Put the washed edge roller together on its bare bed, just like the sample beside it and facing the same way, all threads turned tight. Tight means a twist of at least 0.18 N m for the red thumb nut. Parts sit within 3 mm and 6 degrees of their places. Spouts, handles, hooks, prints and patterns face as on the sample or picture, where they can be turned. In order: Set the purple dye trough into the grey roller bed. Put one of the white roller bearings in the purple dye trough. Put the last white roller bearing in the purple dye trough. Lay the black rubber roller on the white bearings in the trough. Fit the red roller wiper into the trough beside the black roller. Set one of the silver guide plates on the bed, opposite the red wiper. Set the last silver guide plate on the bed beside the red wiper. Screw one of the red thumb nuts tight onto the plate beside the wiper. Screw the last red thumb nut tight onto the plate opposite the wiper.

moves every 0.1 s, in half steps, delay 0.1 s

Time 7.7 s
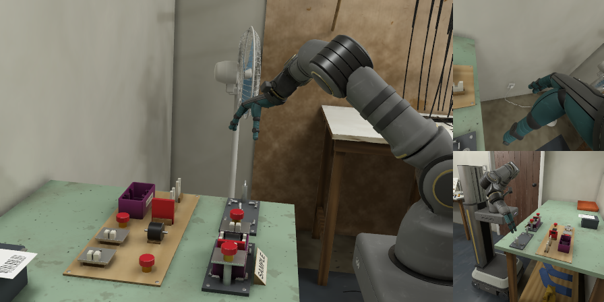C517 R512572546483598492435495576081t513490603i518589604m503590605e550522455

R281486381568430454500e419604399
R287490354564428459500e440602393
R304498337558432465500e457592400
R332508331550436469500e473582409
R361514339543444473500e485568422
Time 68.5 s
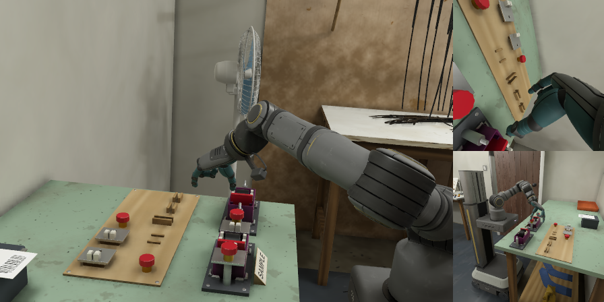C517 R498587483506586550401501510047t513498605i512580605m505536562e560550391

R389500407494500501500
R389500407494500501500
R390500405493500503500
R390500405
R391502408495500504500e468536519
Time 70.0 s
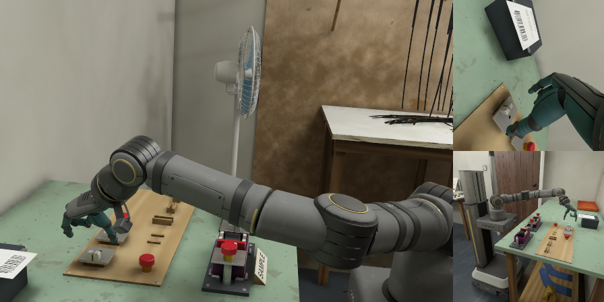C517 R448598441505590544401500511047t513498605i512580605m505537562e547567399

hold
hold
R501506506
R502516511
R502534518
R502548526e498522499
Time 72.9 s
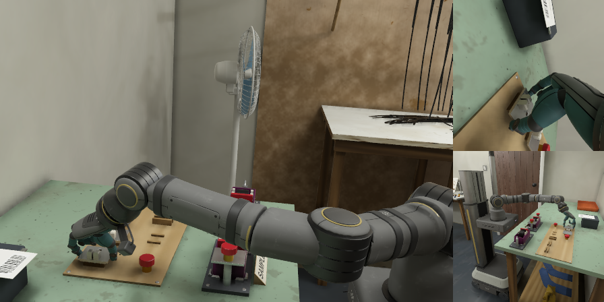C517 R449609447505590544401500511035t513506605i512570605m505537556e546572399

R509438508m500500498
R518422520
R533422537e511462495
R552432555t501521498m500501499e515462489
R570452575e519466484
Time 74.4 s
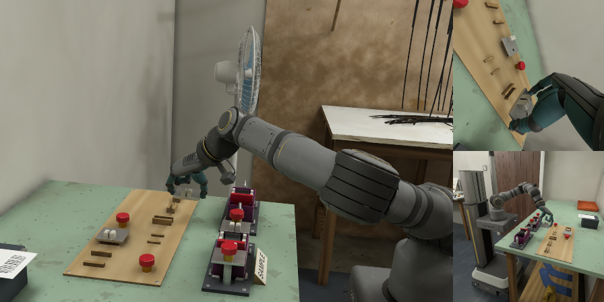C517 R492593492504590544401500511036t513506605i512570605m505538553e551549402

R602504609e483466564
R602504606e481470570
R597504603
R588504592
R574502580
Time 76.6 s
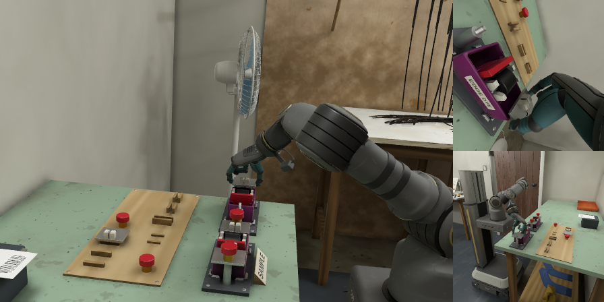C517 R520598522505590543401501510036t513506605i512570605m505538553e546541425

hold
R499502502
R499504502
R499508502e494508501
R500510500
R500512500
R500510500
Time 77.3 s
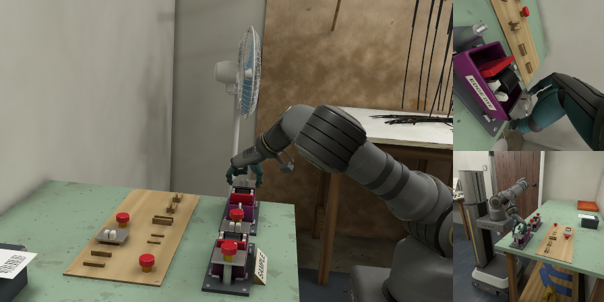C517 R520599522505590543401501510036t513506605i512570605m505538553e546542425

R500508500
hold
hold
hold
hold
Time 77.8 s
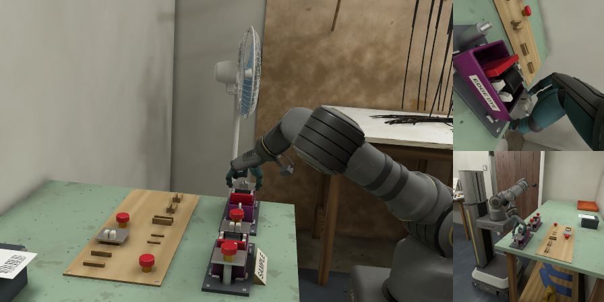C517 R520600522505590543401501510036t513506605i512570605m505538553e545542425

Rt500516499i502484499
R499496502t500506500i501495500
R500490500t500499500i500501500
R498480499t500499500
R496462495t500498500i499502500
R489448488497500501500t500498500i500502500
R471442475492500502500t500495500i500506500m500500501
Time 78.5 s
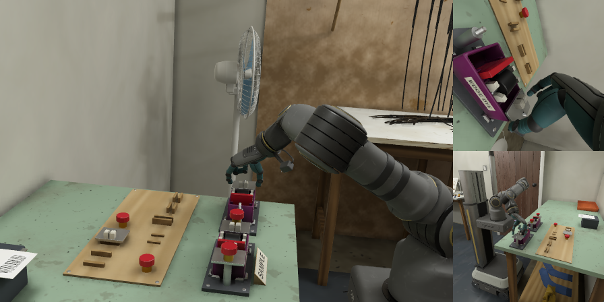C517 R520597521505590543401501510039t513503605i512573605m505538553e546541425

R448444462482500502500t500495500i500507500m500499505e509492487
R423456450469500503500m500500505e504496498
R401470439456500504500t500499500m500500505e498498513
R387482432448502505500i501501500m500500505e494498530
R382490429442502506500e492502540
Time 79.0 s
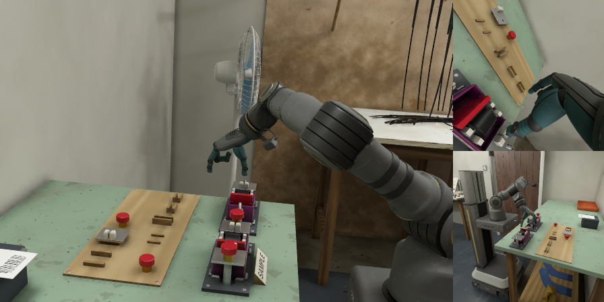C517 R507588512503596526401501510048t513498604i512580605m505537559e548540423

R378496426439502507500e488506550
R378498426438500509500e486512556
R377500428438500509500m500500501e484520562
R377502428438500509500e482528565
R377506428438502509500e481536570
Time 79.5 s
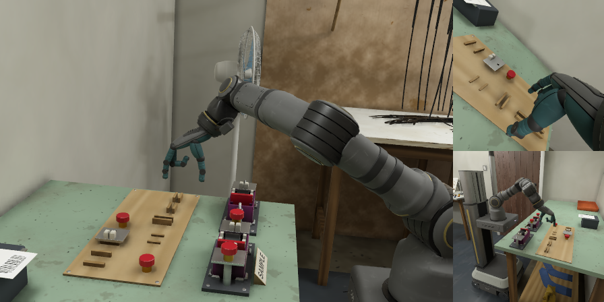C517 R480587495499598481401501510047t513499604i513580605m505537562e545543435

R377510428438502509500e480546571
R385524431444502508500
R397536439451500508500
R419550452464500507500
R442554465475502505500
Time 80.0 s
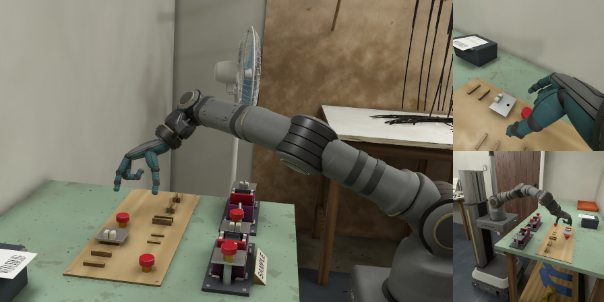C517 R459591481496586450401501511047t513499604i513580605m505537562e541550446

R463548477
R476536486493502503500
R486522493
hold
hold
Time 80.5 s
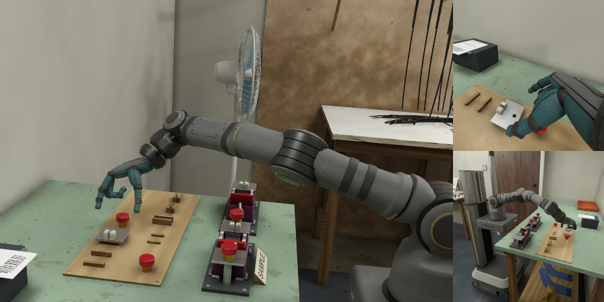C517 R453599477494582443401500511047t513499604i513580605m505537562e540558451

hold
hold
R501506496
R499516487
R497532476
R495544468
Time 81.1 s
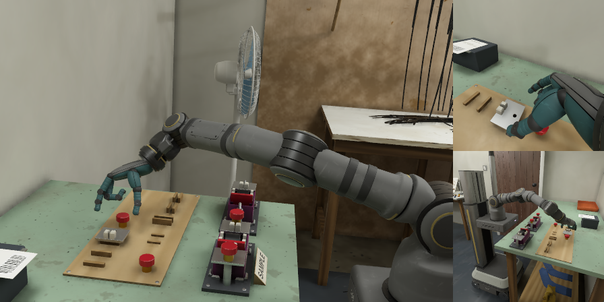C517 R452600476494582443401500511047t513499604i513580605m505537562e539558449

R495548468
R499542470
R499534477e494510477
R498524482e495510482
hold
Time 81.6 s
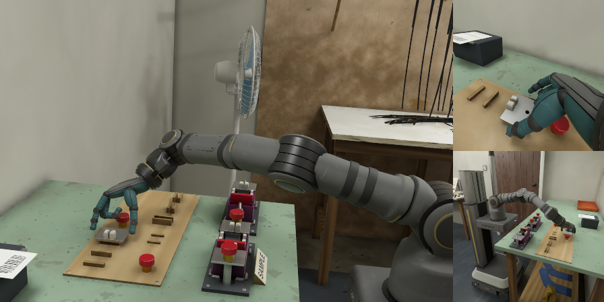C517 R452608470494582443401500511047t513499604i513580605m505537562e538559445

R499506494
hold
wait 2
Rt500506500i500495500
Rt500511500i500489500
Rt500512500i500488500
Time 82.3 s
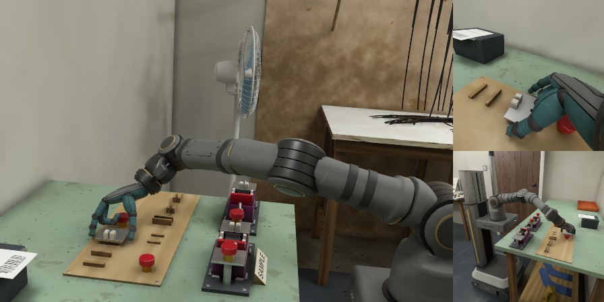C517 R451610469494582443401500511046t513499605i513579605m505537562e538560443

Rt500502500i500498500
Rt500507500i500494500m500500498
Rt501515500i501486500m500500497
Rt501519499i501481499
Rm500500497
Rt501521497i501479497m500500497
hold
R502496501m500500497
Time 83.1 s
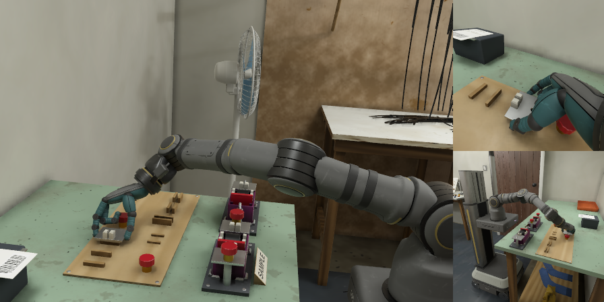C517 R451610469494582443401500511035t512507605i512572606m505537558e538560443

R502486501
R502472501
R502454501m500500498
R509440504500510500500
R520428506500526500500
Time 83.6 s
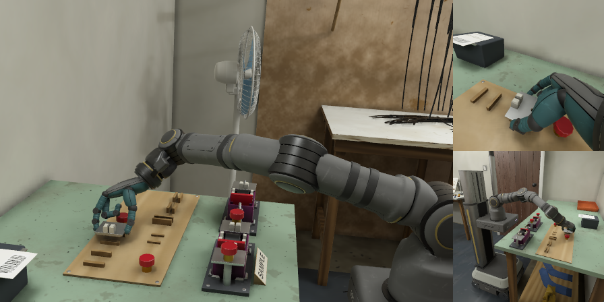C517 R452604469493582443401500512035t512507605i512572605m505537554e539557443

R534428511500548500500m500501498e526426416
R547438513500568500500e539420391
R558454518500584500500e550426377
R566468521500592500500e559438375
R570482521500596500500e561456379
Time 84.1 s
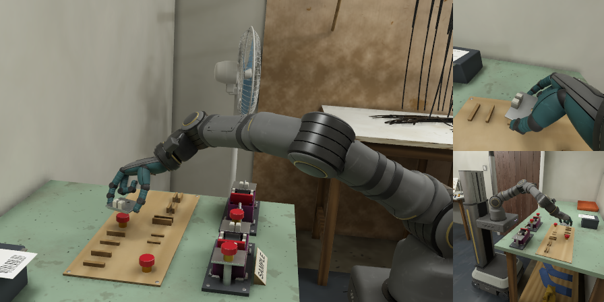C517 R458594472472582450413500549035t512507605i512572605m505538552e544545428

R573490521500596500500e559476385
R573498521501598498500
R570500521501598498500
R569500520502598501500e534552397
R564498520502598501500e519590402
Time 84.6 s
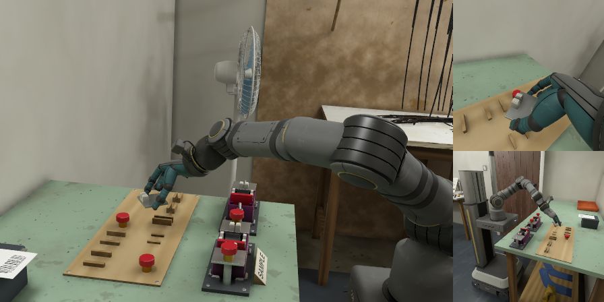C517 R473593477447582480468502595035t512507605i512572605m505538552e556542401

R562498519503598502500e505622411
R561498520504598501500e495636433
R561498520504598501500e487634459
R561500520504600501500e477622487
R561500520503600499500e473596508
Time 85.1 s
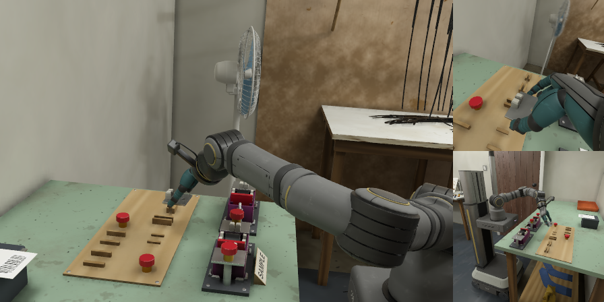C517 R484593481444582514526501597035t512507605i512572605m505538552e556561390

R560502522503600499500e464574528
R560504522503600499500e458556544
R559504524503600499500
R559504524501600498500
R558504525501600498500
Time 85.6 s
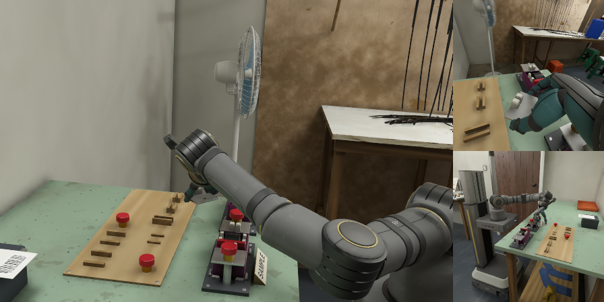C517 R498594487468582548585501553035t512507605i512572605m505538552e548576397

R560504526501596498500
R561504527501592498500
R566504528501578498500t500521497i503480497e466502571
R566504528500558500500e476504549
R560504526500536500500e489508526
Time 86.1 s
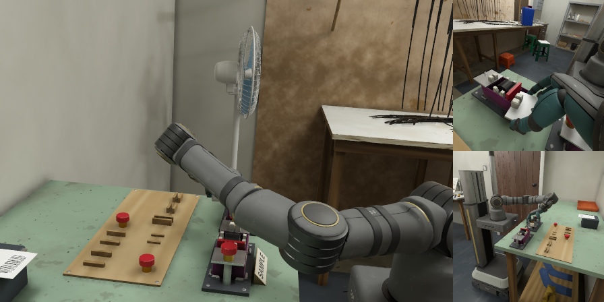C517 R510594492499581558600500501035t512507605i513572605m505538552e541575409

R547502520
R531500514498508499500
hold
hold
R502500501t503520498
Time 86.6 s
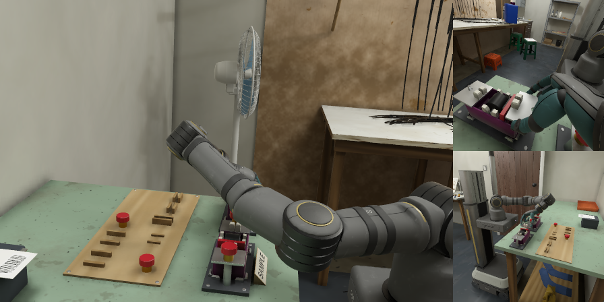C517 R518595495506582557599500489035t511507604i514572605m505538552e539576412

hold
hold
R500502500501504503500
R499506502501508506500
R499510502500510507500t503521498
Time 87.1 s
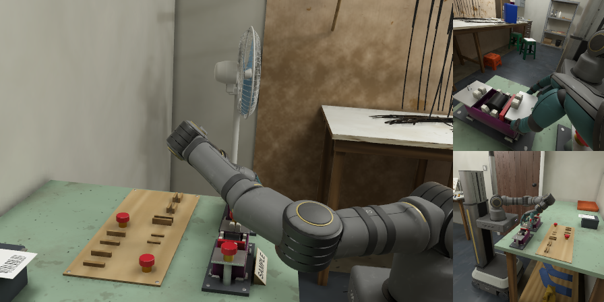C517 R518595495506582557599501487035t511507604i514571605m505538552e539576412

R499512502499508504500
R499510502
R499510502
R500508500
R502506501
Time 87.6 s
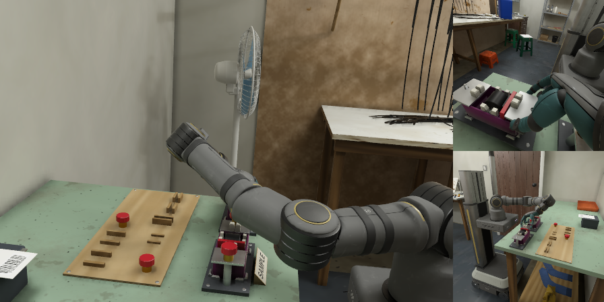C517 R518598495507582557599503484035t512507605i514571605m505538552e539577413

hold
hold
hold
hold
R500504500503498499500
